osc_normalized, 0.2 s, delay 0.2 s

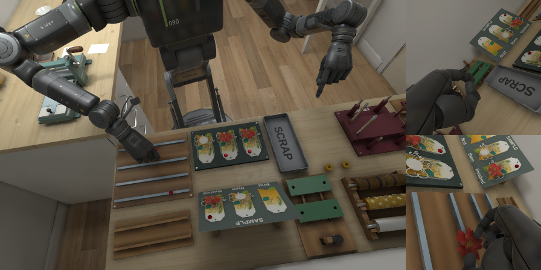R 393 -259 46, 1 1 -100, 81 58 2, 14, tips 17 26 107, 17 66 108, 6 44 66, -10 41 59, -22 40 54. L 391 383 163, 23 -16 -96, -80 54 -28, 0, tips 33 -78 94, 29 -110 122, 6 -40 64, -10 -38 59, -22 -38 55. Base. Camera 786 -104 747, -50 6 -86, 28 96 -9

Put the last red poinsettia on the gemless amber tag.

[-0.021, 0.267, -0.005, -0.004, 0.007, -0.358, 0.78, 0.000, 0.000, 0.000, 0.000, 0.000, 0.000, 0.000, 0.000, 0.000, 0.000, 0.000, 0.000, 0.000, 0.000, 0.000, 0.000, 0.000, 0.000, 0.000, 0.000, 0.000, 1.00, 0.000, 0.000, 0.000, 0.000, 0.000, 0.000, 0.000, 0.000, 0.000, 0.000, 0.000, 0.000, 0.000, 0.000, 0.000, 0.000, 0.000, 0.000]
